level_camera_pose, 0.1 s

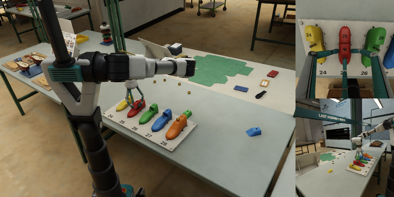R -172 886 1223, 0 100 -1, 38 -1 -93, 37, tips 0 -28 199, 24 15 200, -15 9 197. Base. Camera 954, -5 57 82, 100 10 0
R457721556500600499538499407037t500500500i500500500m500500500 B500500500

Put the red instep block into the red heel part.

R457723556500600499538499407021t500507499i491490497
